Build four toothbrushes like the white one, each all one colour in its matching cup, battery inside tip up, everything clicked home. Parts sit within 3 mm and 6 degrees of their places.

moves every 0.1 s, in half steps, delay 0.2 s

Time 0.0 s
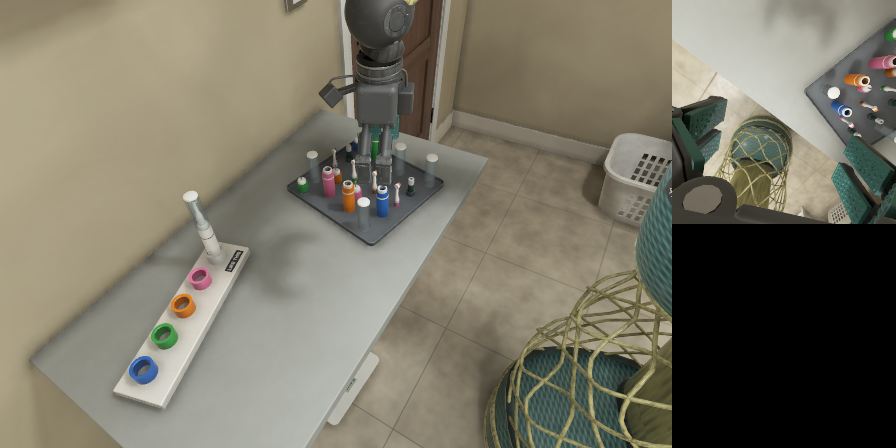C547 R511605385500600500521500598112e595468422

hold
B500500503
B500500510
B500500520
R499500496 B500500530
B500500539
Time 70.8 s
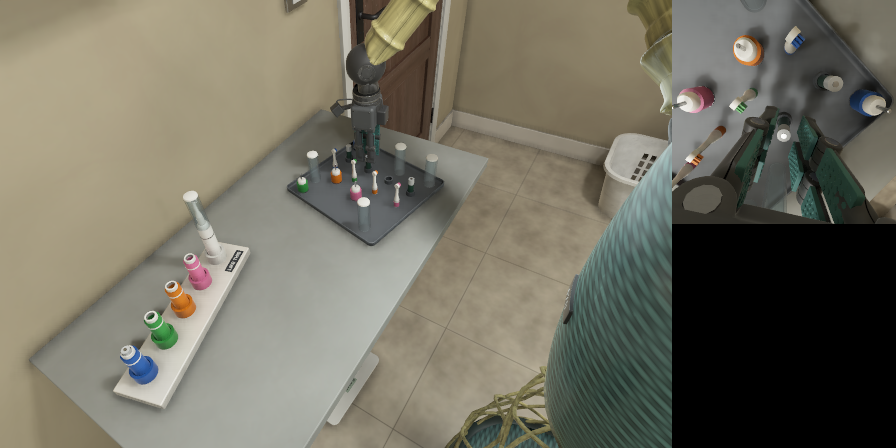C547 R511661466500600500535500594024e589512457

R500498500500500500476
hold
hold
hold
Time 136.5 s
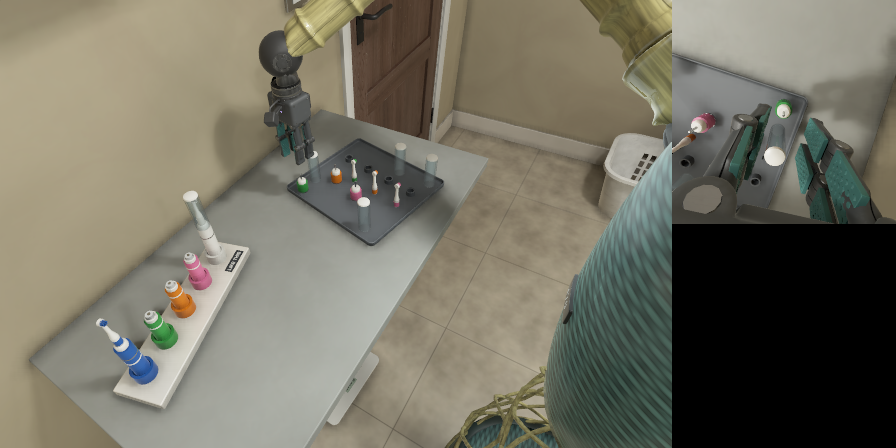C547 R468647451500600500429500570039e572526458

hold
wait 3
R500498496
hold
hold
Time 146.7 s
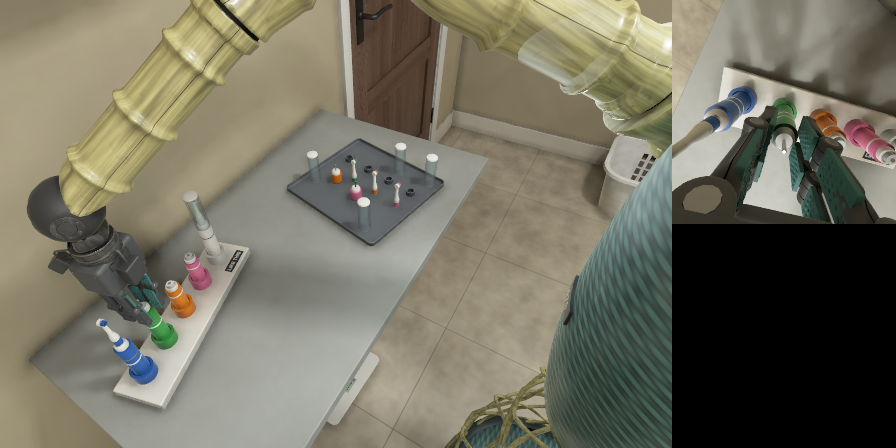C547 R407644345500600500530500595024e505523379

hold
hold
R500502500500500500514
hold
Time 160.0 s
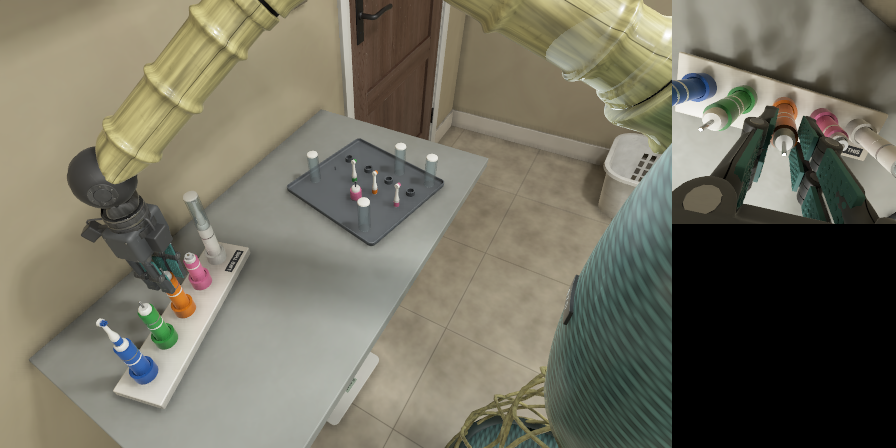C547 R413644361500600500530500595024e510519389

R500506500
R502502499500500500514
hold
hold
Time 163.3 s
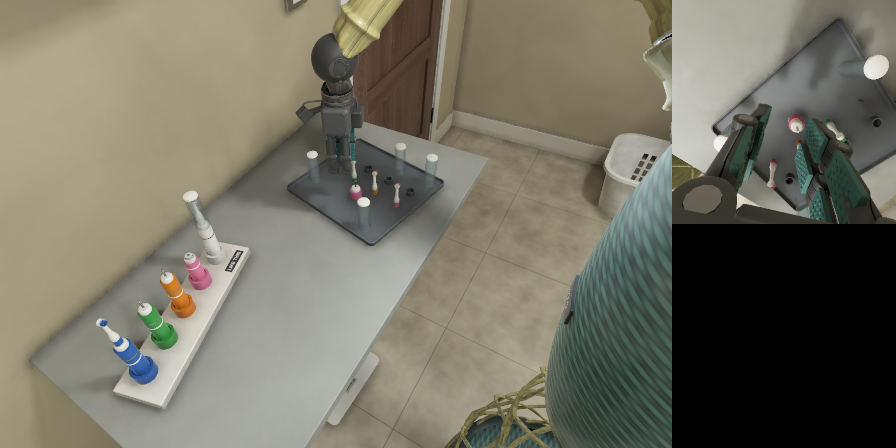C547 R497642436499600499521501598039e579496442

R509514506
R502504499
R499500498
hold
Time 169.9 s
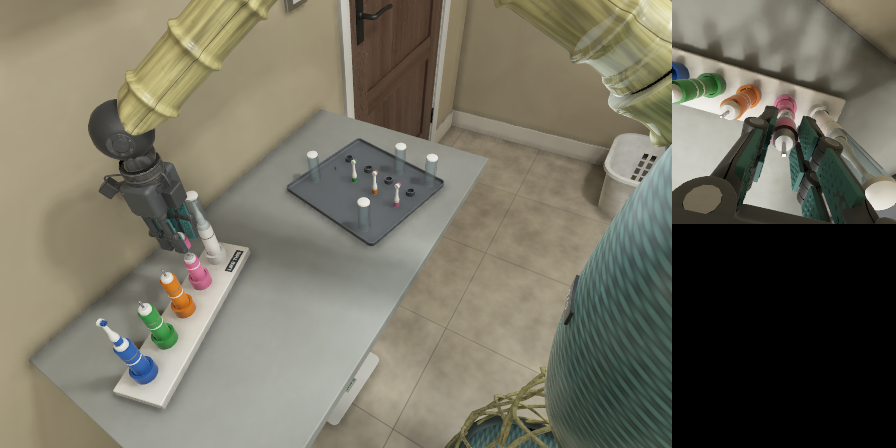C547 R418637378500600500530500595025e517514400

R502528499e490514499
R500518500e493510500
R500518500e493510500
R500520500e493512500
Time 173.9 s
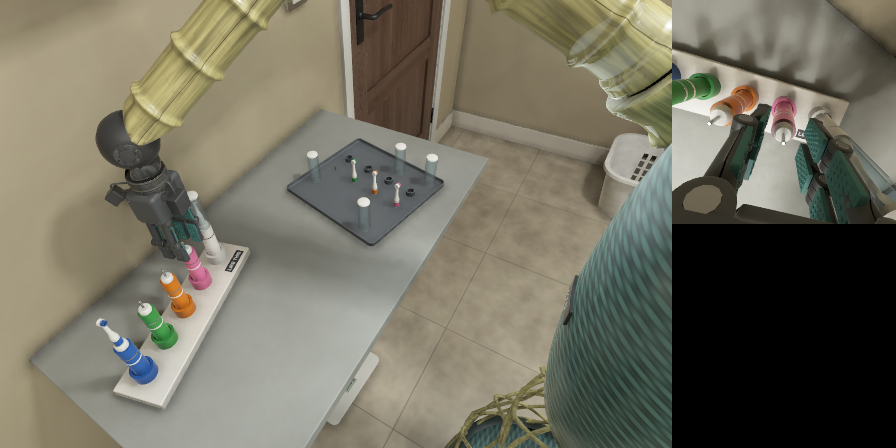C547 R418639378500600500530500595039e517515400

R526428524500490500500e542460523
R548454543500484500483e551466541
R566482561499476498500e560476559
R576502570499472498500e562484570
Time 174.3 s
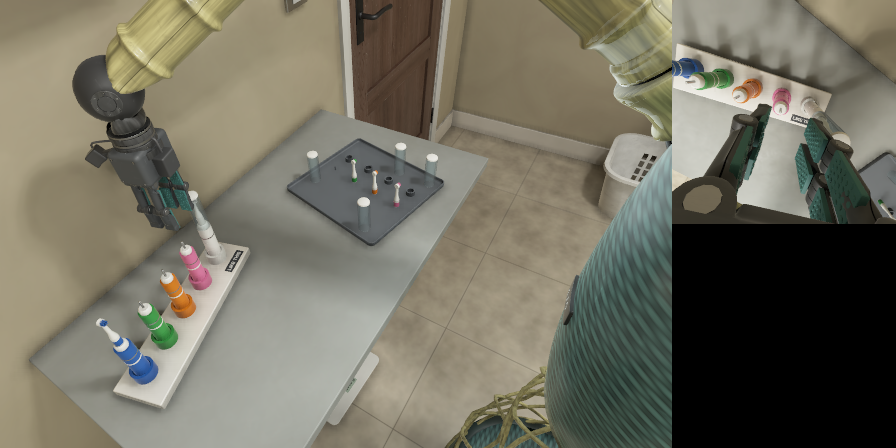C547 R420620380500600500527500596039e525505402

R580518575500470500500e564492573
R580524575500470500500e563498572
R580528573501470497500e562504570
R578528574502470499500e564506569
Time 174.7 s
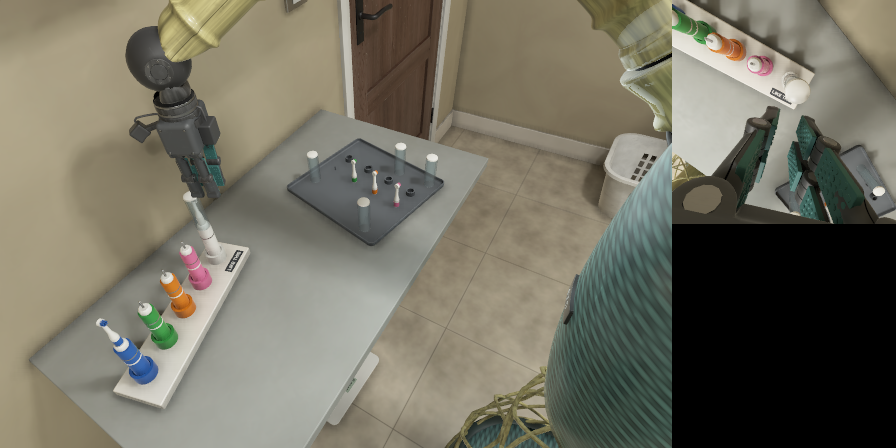C547 R436619395499600500508500600022e539500416

R578528574500472500500e566510565
R580528573499472498500e568512564
R580528573502470499500e569514563
R578528574502470499500e572516559
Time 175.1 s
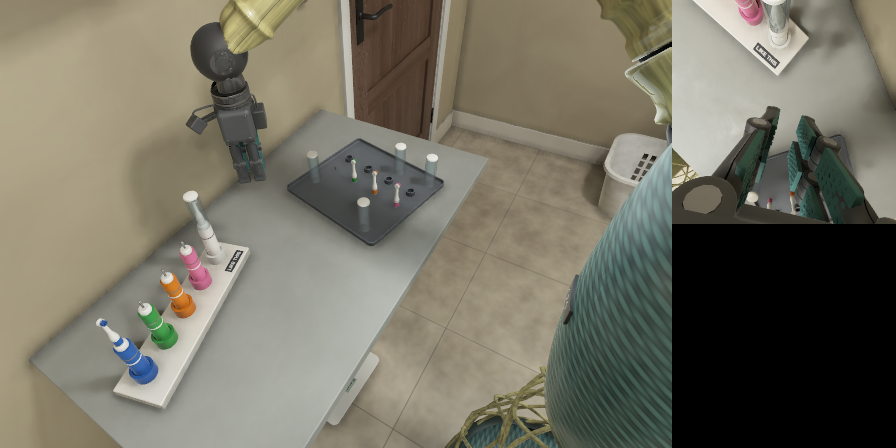C547 R453625411499600500486500599022e553502431

R578528574500472500500e573522558
R577528572499472498500e577524556
R579528571501472497500e576524551
R579528571502472499500e577526549
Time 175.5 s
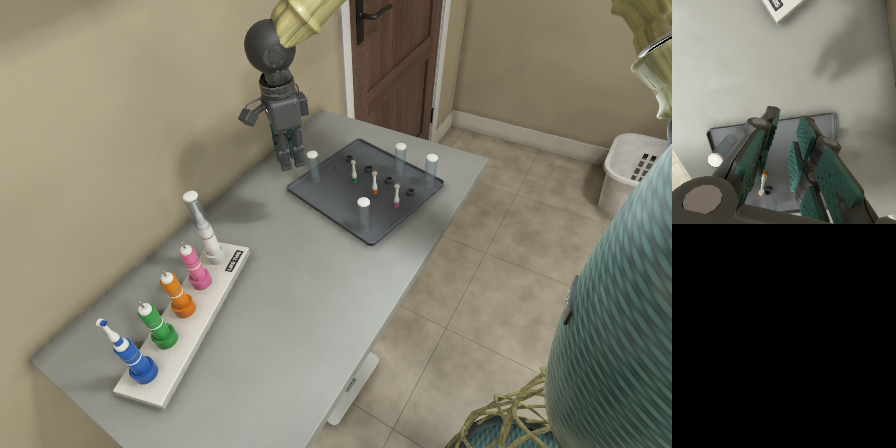C547 R470631427499600500464500593022e569505445

R577528572500470500500e581528547
R576530570500470500500e578532543
R573536565502474499500e574536539
R565538559502478499500
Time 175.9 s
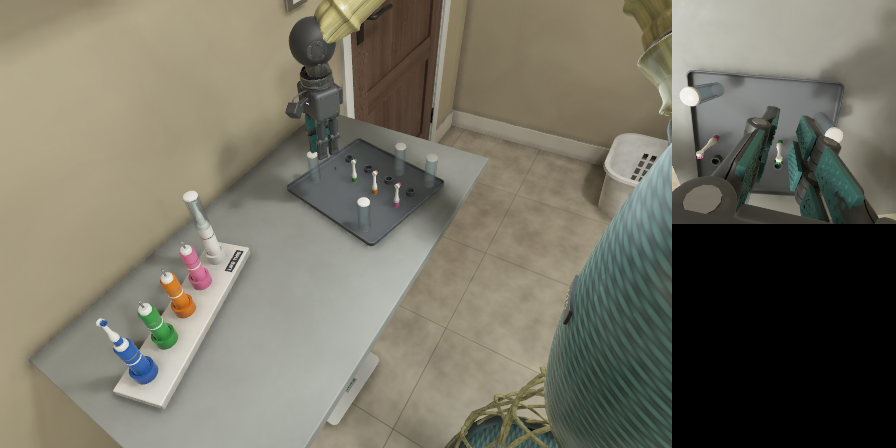C547 R487637443499600500445500583022e587511456

R542534538502484499500
R522528520502492499500
R506516506
R501506502
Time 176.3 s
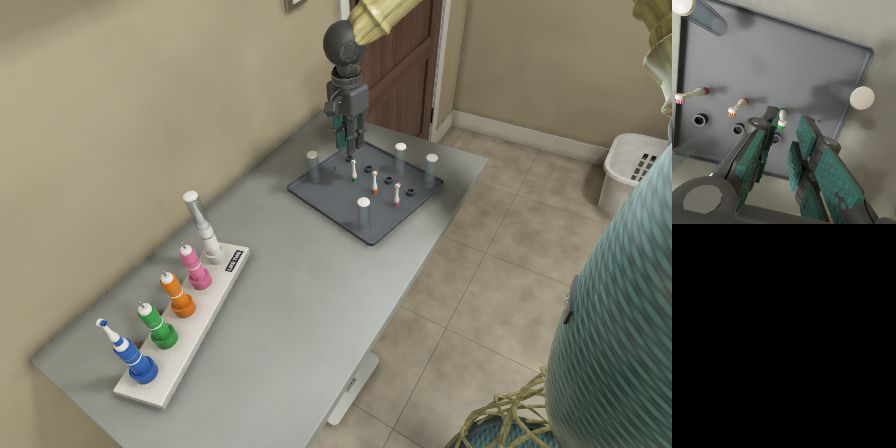C547 R501645455499600500432500573022e600518463

R502500499500500500500
R499498498
hold
hold
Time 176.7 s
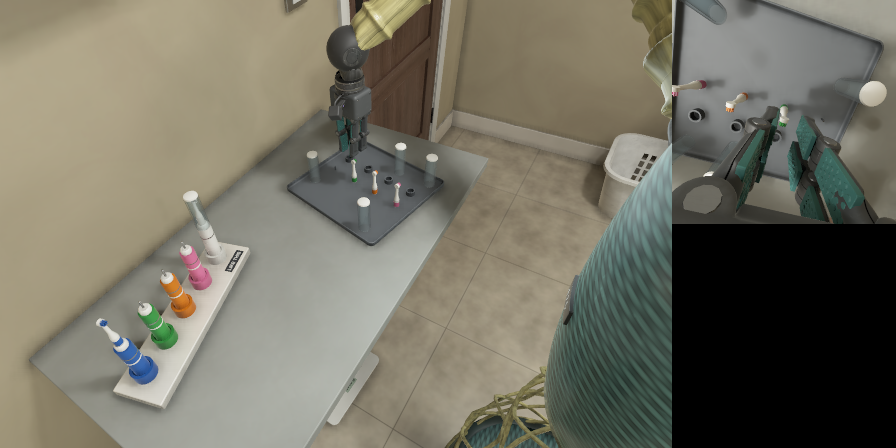C547 R502647456500600500431500572022e600519463

R501500497
R501500497
R501500497
hold
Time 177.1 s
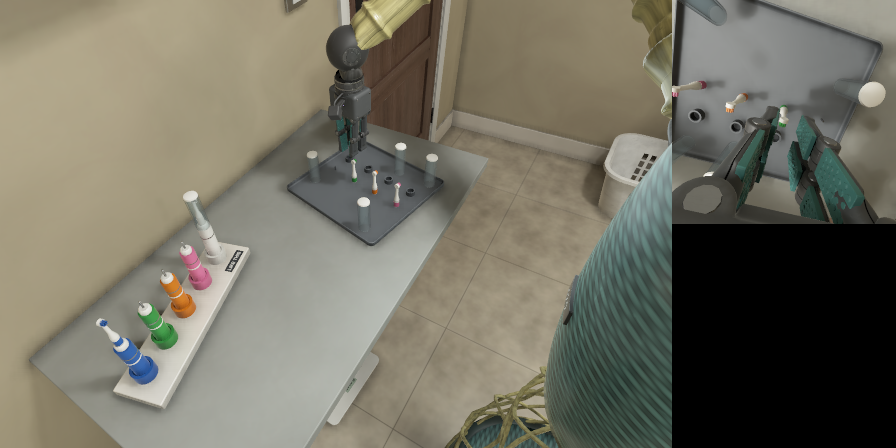C547 R502647456500600500431500572022e600519463

hold
hold
R499512498
R501526497
R501546497e481520507
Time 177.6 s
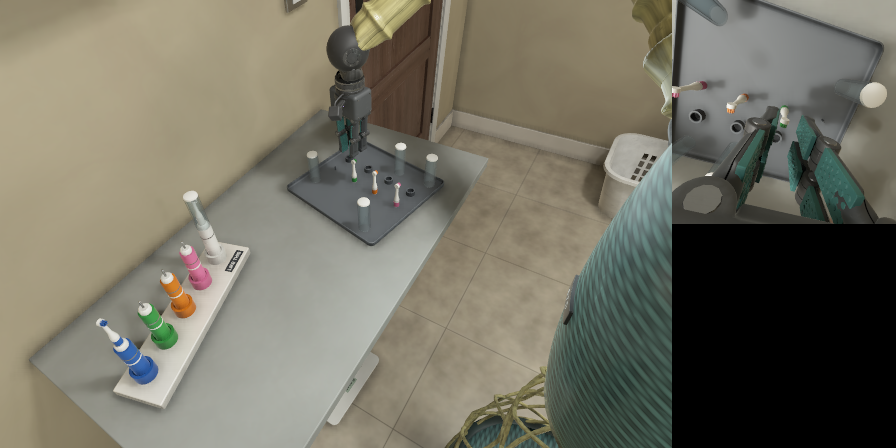C547 R502647456500600500431500572022e600519463

R500562500e473530510
R500574500e466534509
R500572500e465532508
R499556498e471528506
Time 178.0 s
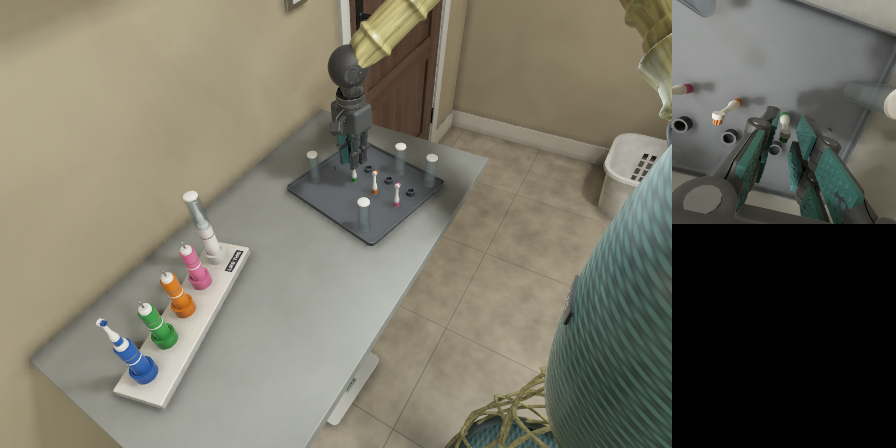C547 R502658456500600500431500572022e596523464

R499538498
R502522499
R502508499
hold
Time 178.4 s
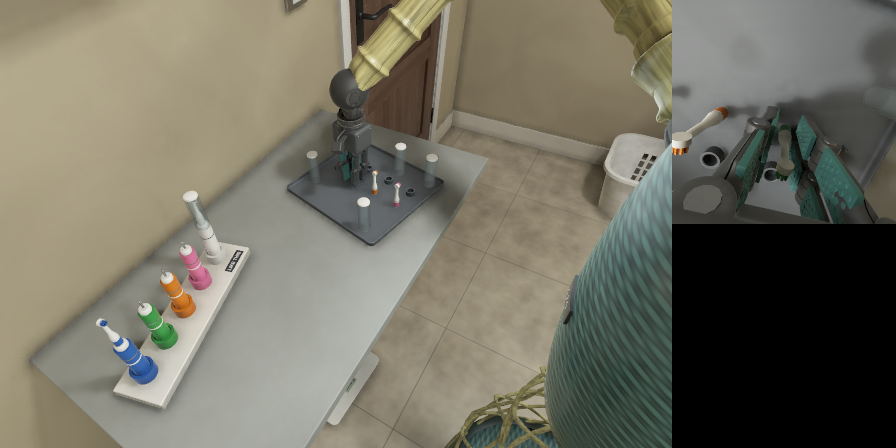C547 R502670456500600500431500572022e589529466

R499500498
R499500498500500500478
hold
hold
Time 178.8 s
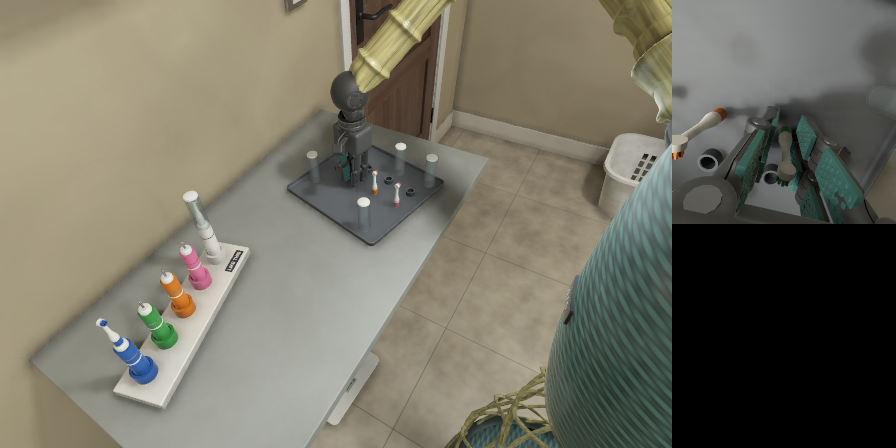C547 R502671456500600500431500572022e589529466

hold
hold
hold
hold
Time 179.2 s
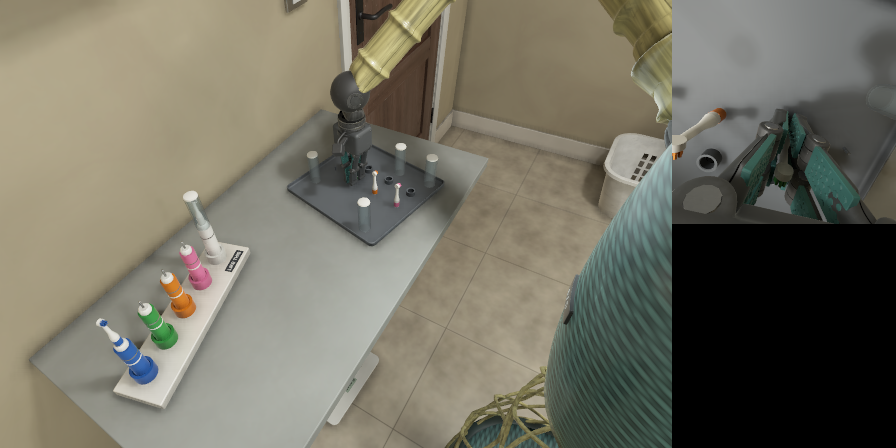C547 R502671456500600500431500572005e589530466

R500498500
hold
R500498500
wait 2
R500484500
R498466497
R490448487500502500500
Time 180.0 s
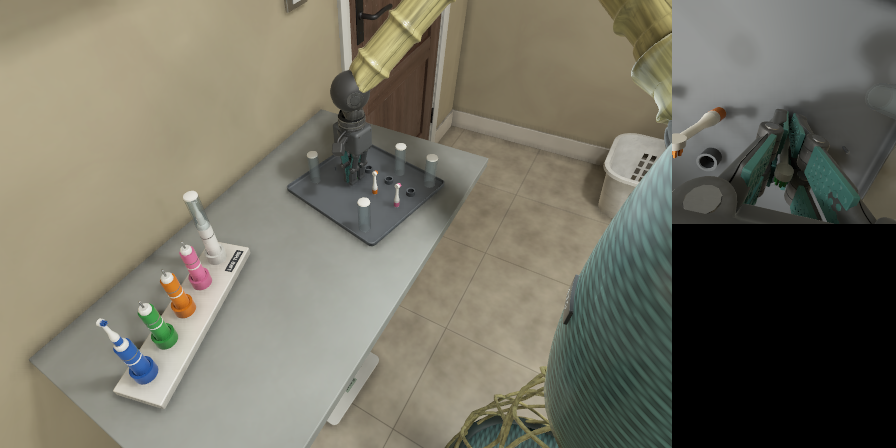C547 R502670456500600500431500572005e589529466

R478440471500508500500e498470485
R457446449502514499500e471466476
R440456429502520499500e441466466
R431464418499522498500
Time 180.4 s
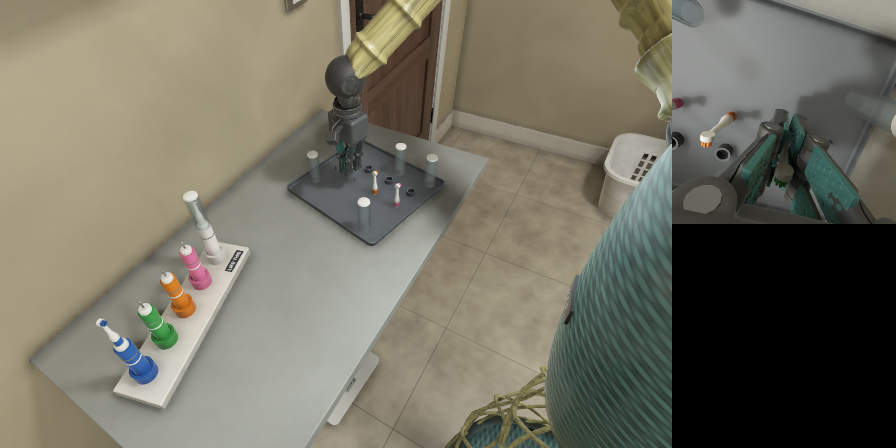C547 R498659452499600500434500575005e591524464

R432468417497522499500
R432470417498522501500e425472455
R430472417501524502500e426476452
R428472418500524500500
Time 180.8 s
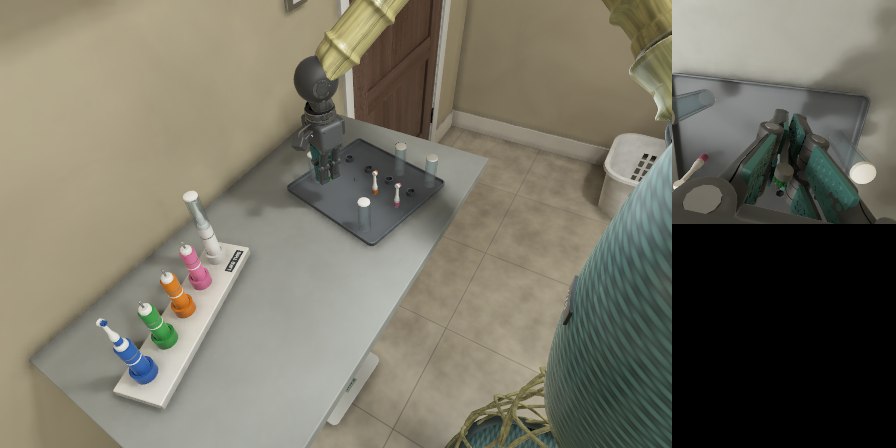C547 R484652435500600500447500585005e576517455

R430472417500522500500
R431470418498522501500e433480445
R431470418498522501500e438484445
R431470418500522500500e438486442
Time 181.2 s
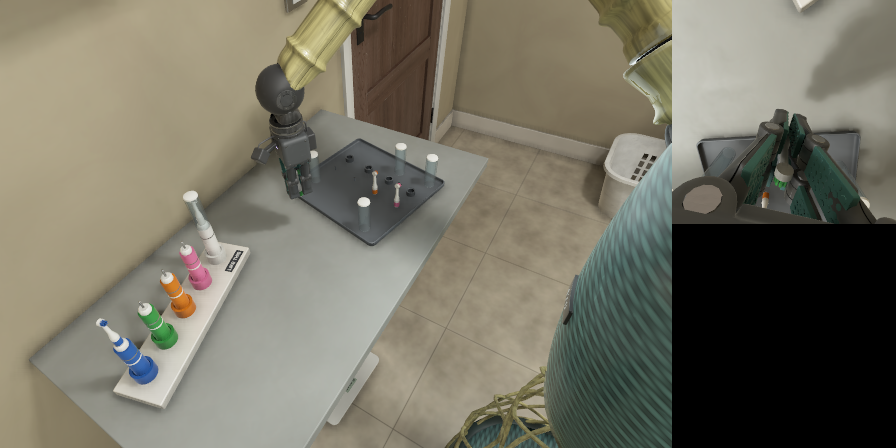C547 R469646417501600500462500593005e560511444

R430470417501524502500e438486437
R430470417501524502500e439488436
R431472418500522500500
R431472418498522501500
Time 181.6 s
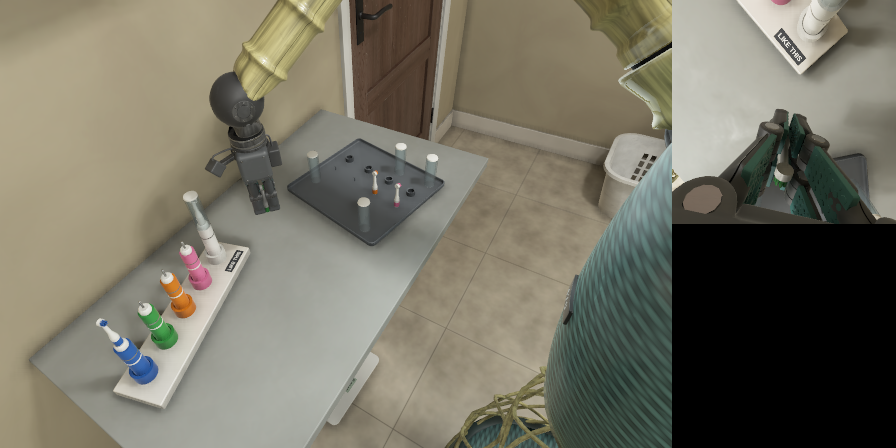C547 R453640399500600500479500598005e546508431

R431472418498524501500e447496434
R430470417500524500500e447500434
R431472418501522502500e448502431
R430472417499522503500e451504429
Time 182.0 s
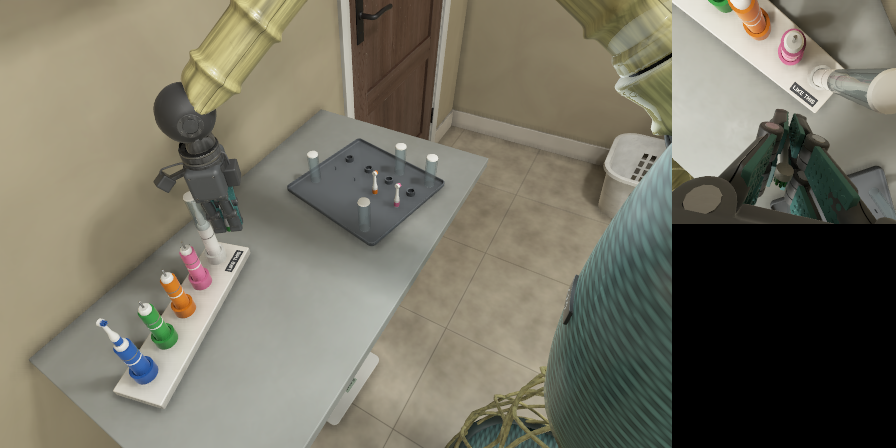C547 R438634381501600500496500600005e533506416

R431472418498522501500e453506428
R431472418500524500500e454510425
R431474418501524502500e454514425
R434482421501522502500e456520429
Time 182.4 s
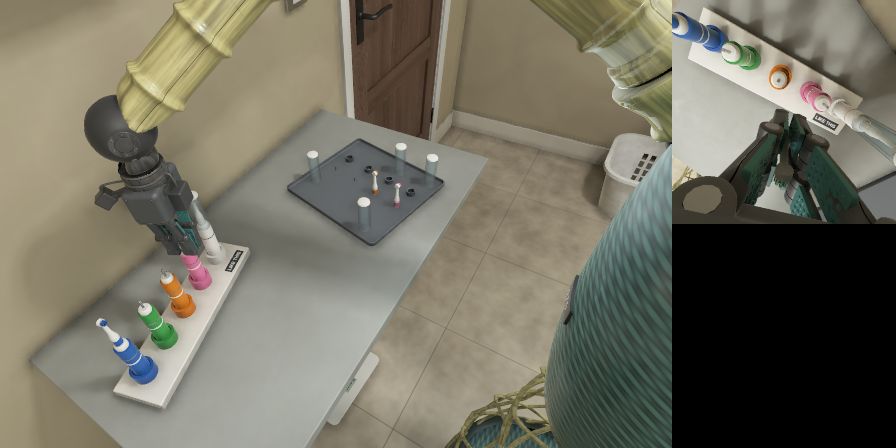C547 R423628364501600500513500599005e522507401

R440490429499518503500
R458504451498514501500
R476514473500508500500
R492512491
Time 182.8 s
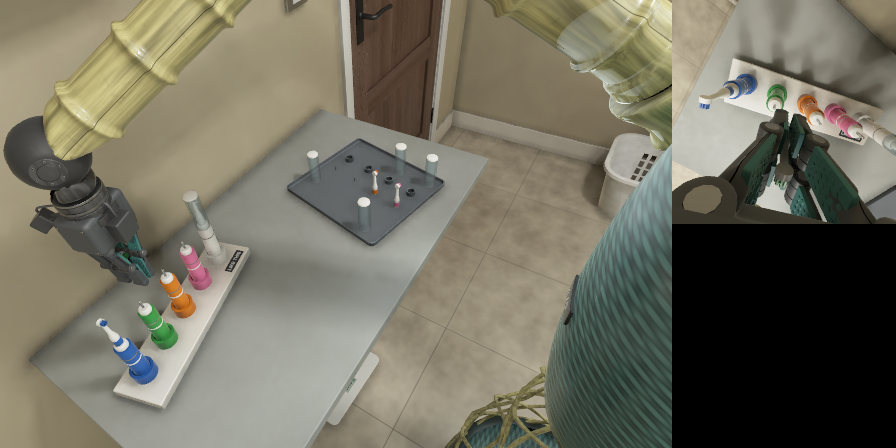C547 R410624347500600500528500596005e513512385

hold
hold
hold
hold
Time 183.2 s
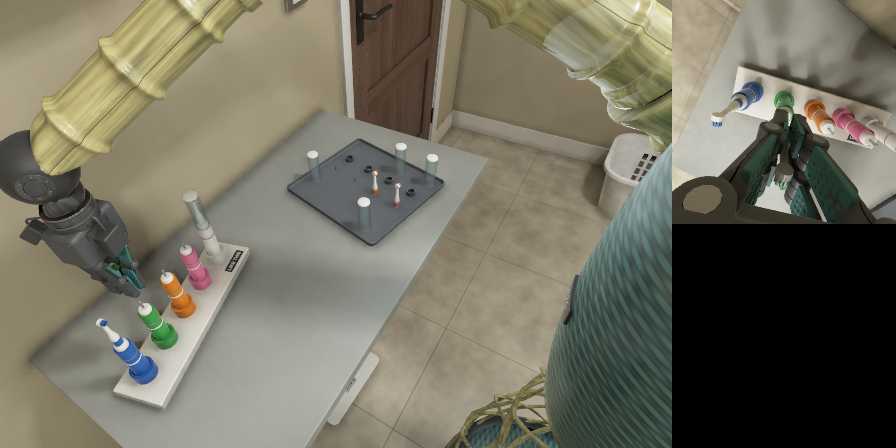C547 R408626345500600500530500595005e510514381

R498500501
R499500503
hold
hold
hold
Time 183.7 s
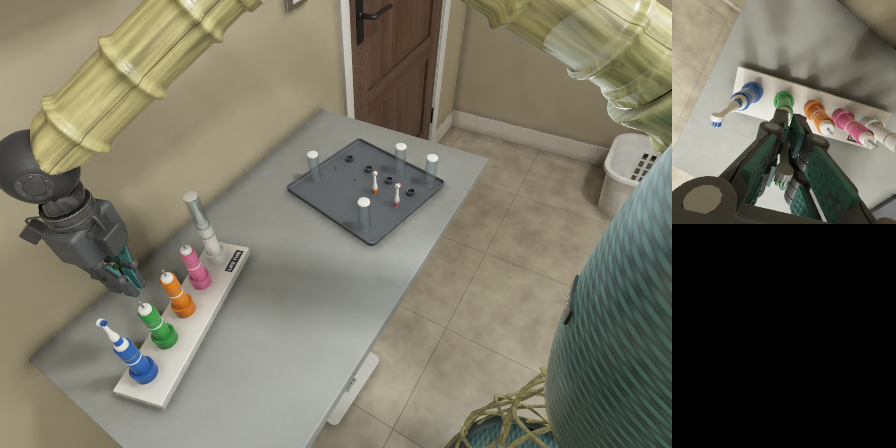C547 R408626345500600500530500595005e510514381

R499516498
R500532500500498500500
R500542500
R500540500
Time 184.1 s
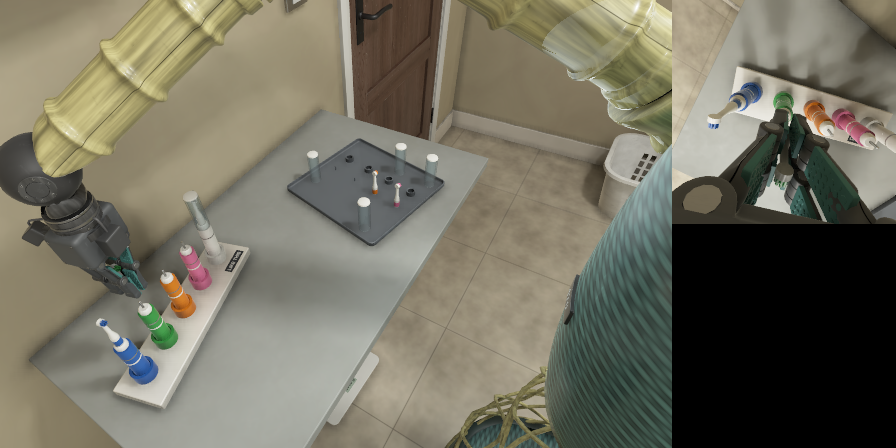C547 R408629345501600500530500595005e509515381

R502534499
R502528499
R499526498e494516506
R500530500
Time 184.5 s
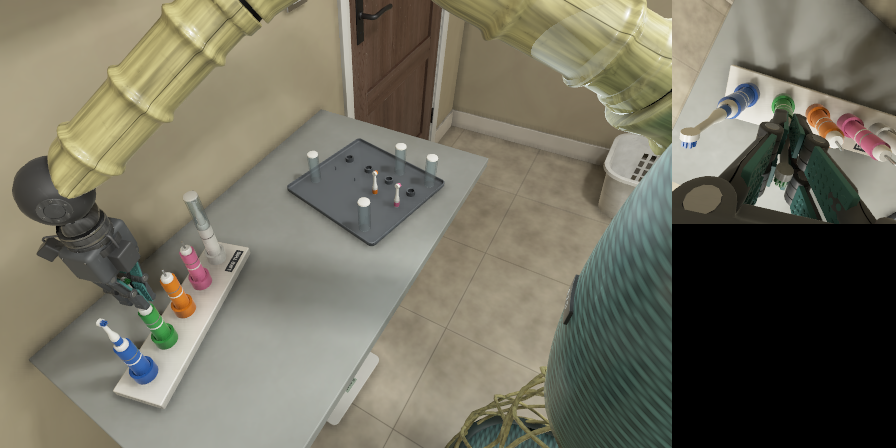C547 R408637346500600500529500596005e507519381

R500530500
R502534499500500500500
R502530499
hold
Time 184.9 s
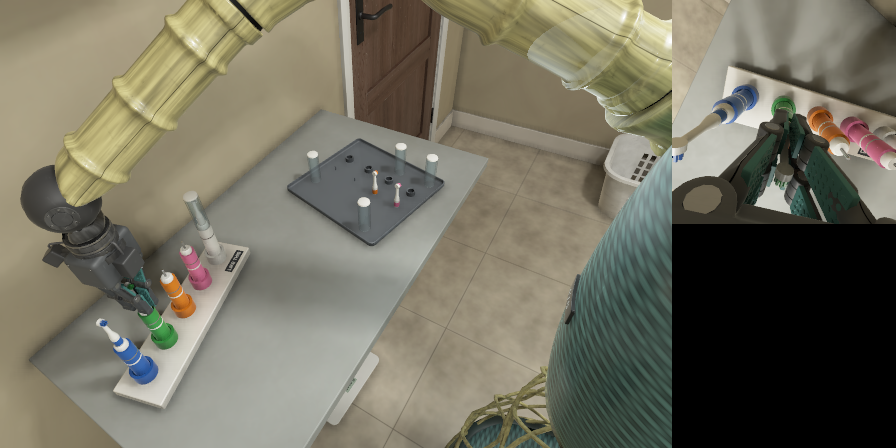C547 R408640345500600500529500596005e506521382

hold
R500516500
R500502500
R500494500
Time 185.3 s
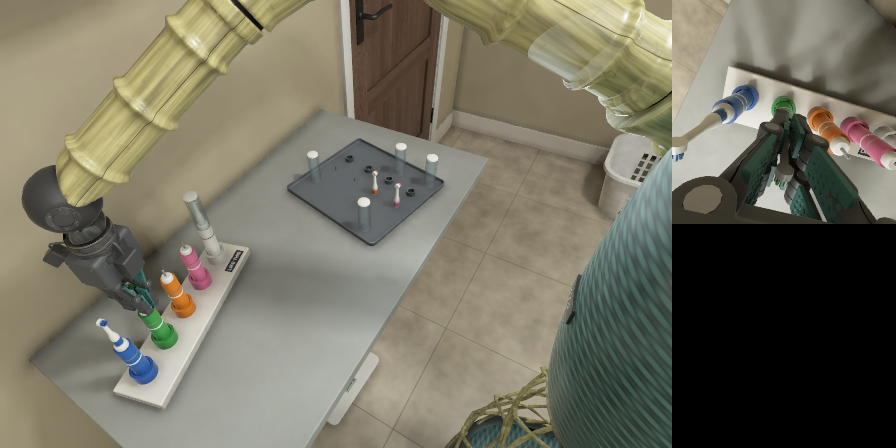C547 R408640345499600500530500596004e506521381

R502490499
R502490499
hold
hold
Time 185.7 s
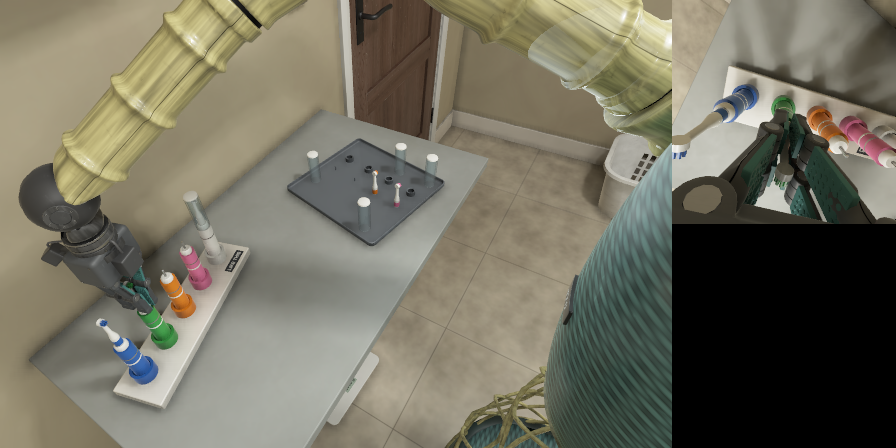C547 R408638345500600500529500596004e506520381

hold
hold
R502504499
R500512500
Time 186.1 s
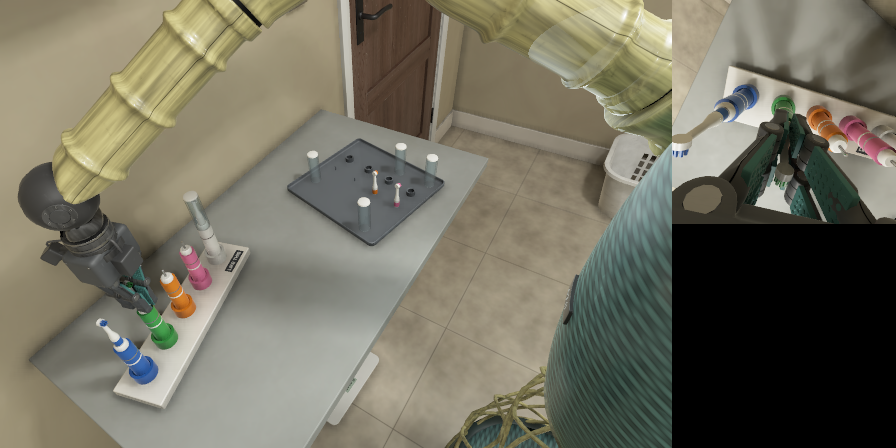C547 R408638345500600500529500596004e506520381

hold
hold
hold
R500502500500500500516
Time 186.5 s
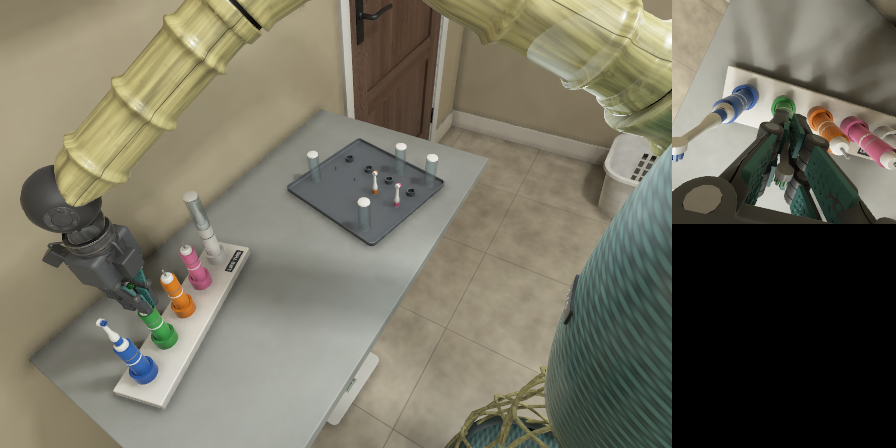C547 R408640345500600500529500596004e506521381

hold
hold
hold
hold
hold
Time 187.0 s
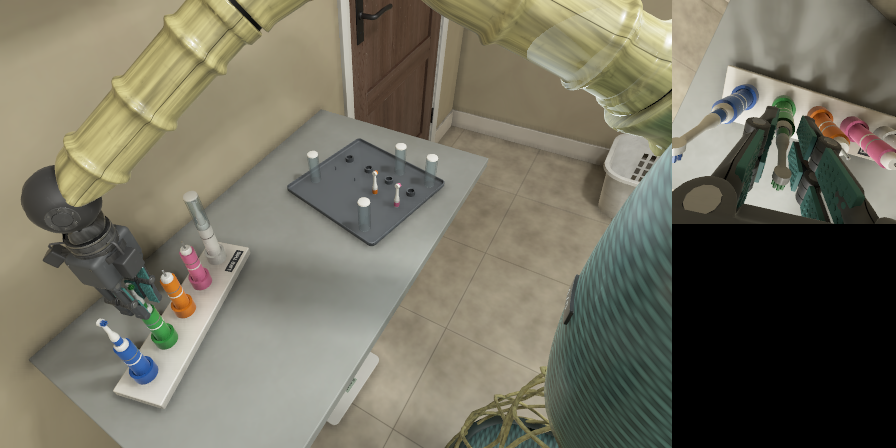C547 R408640346500600500529500596022e506521381

hold
R500486500
R502466499
R502436499e518472506
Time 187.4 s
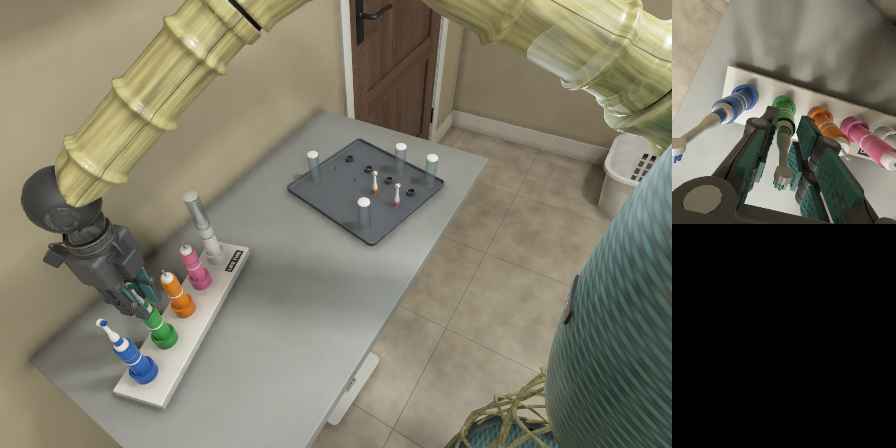C547 R408640346500600500529500596022e506521381

R503418501e523464507
R507422507500498500500e527462509
R517442516500494500500e528464518
R540466534500488500500e536464539
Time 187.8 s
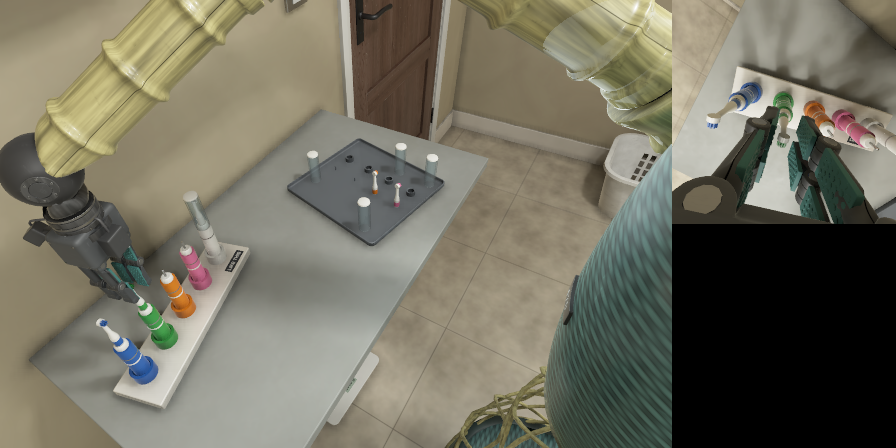C547 R408626346500600500529500596022e510515382

R561488556500482500500
R576506570499480498500
R580514575499478498500
R580520573499476498500e556482578
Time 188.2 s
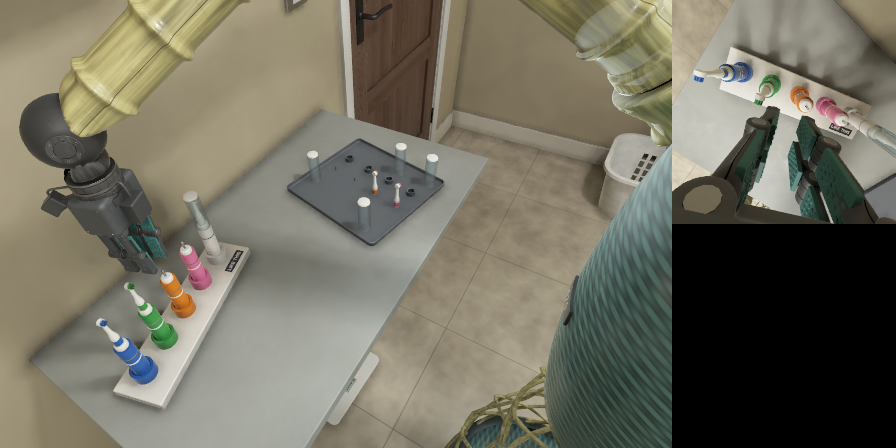C547 R418620355499600500519500598022e518507390

R580520573500476500500e557486577
R581518574502476499500e560488574
R582518576501476497500
R580520573499478498500
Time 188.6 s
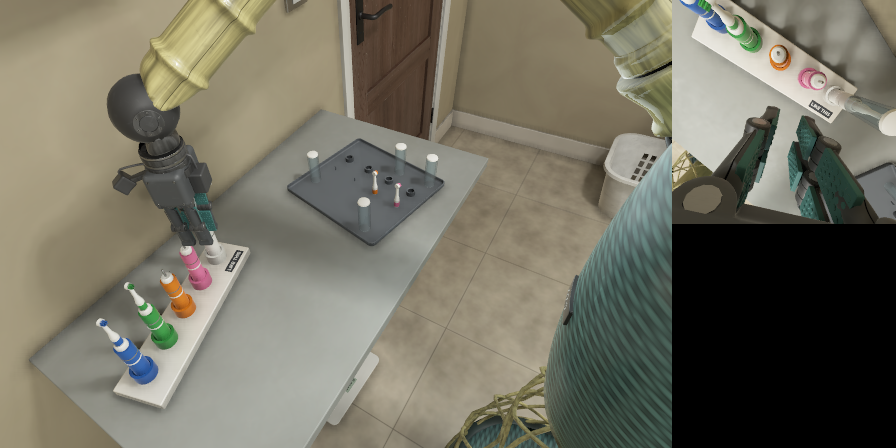C547 R435624371499600500502500600022e530502406

R580518573500478500500
R581518574502476499500e565498568
R581518574501476497500e567506571
R581520574499478498500e570506565
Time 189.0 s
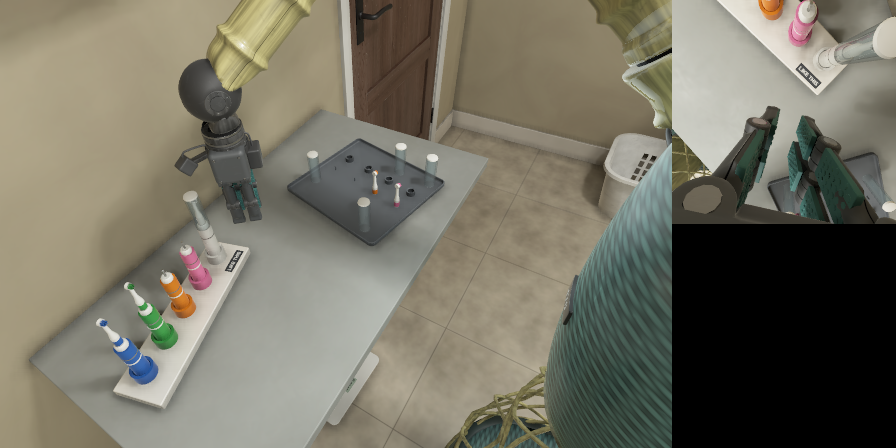C547 R453628387499600500484500599022e544500420

R581520574500478500500e573508561
R580518573502476499500e576510561
R580518573502476499500e578514558
R580518575502476499500e581516556
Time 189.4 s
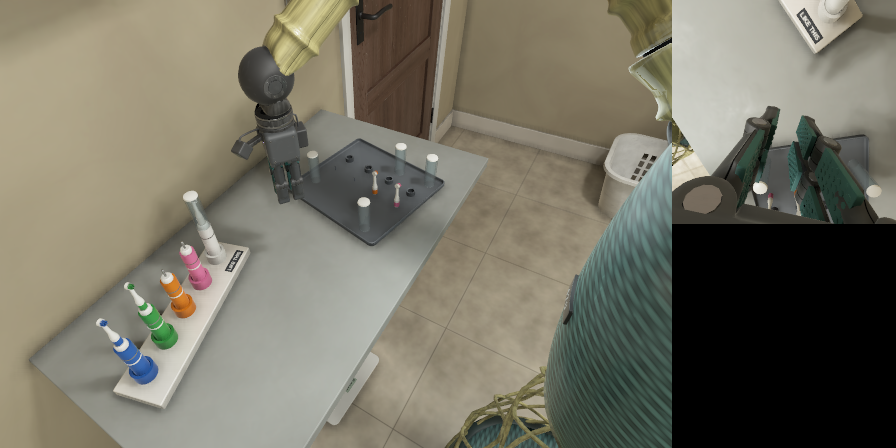C547 R470632404499600500468500595022e560501435

R581518574502478499500e585518553
R580518573499478498500
R579518571499476498500
R578520574502476499500e590526543
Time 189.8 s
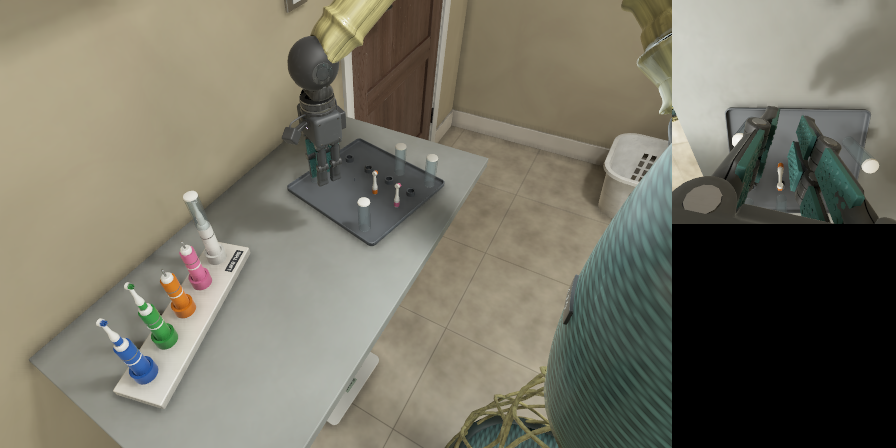C547 R488636420499600500451500587022e578504448

R579522571502478499500e591530540
R574526567502480499500e584532537
R566530561502482499500
R542532542502486499500
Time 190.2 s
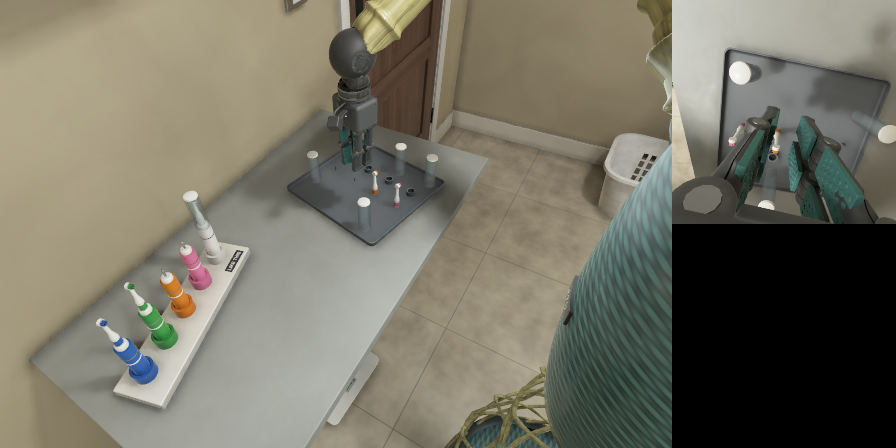C547 R505641436499600499437500578022e598511458

R523528521
R509516506502498499500
R503504501
hold
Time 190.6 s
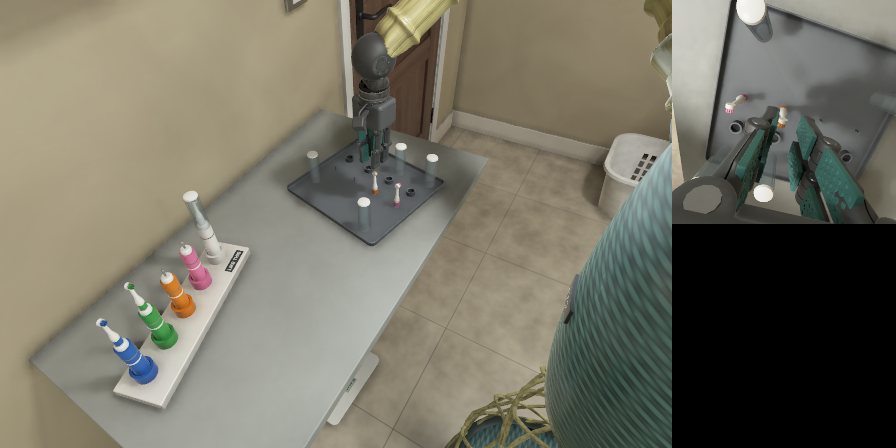C547 R514647444500600500431500572022e608516463

R497498499
R496502498
R499512498
R503524498
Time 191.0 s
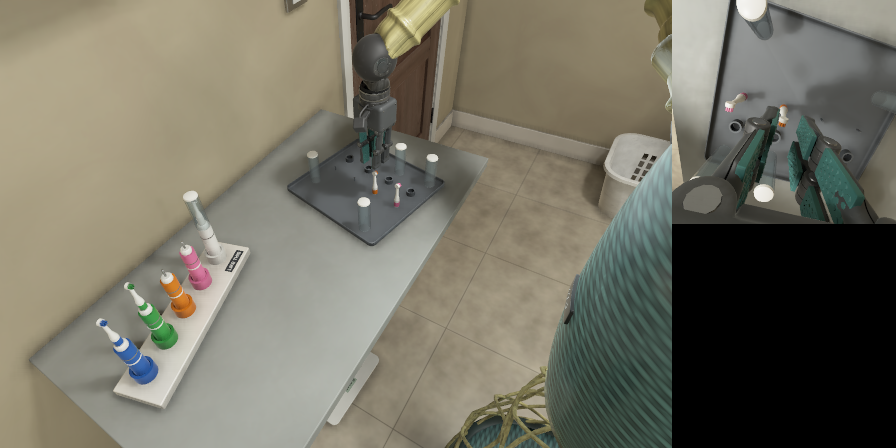C547 R514647444500600500431500572022e608516463

R502544499e480522510
R499562498e470530512
R500574500e461532510
R500572500e460530508
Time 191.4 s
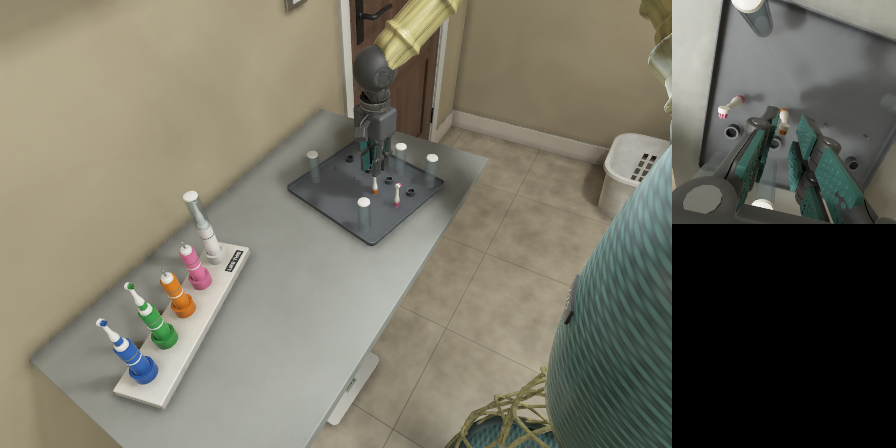C547 R514654444500600500431500572022e605518464

R501556497500500500500e466524507
R501538497
R500520500
R500510500
